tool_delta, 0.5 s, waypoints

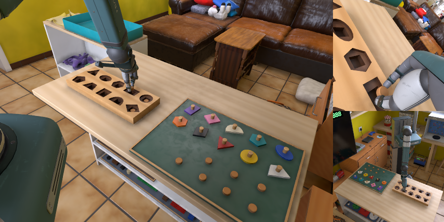R -126 500 750, 0 100 0, 21 0 98, 9, tips 15 29 124, 15 63 125, 7 44 71. Base. Camera 559, 3 64 77, 100 -5 0

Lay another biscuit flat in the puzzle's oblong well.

R500500509500500500498t500501500i500499500m500500500 B500500500
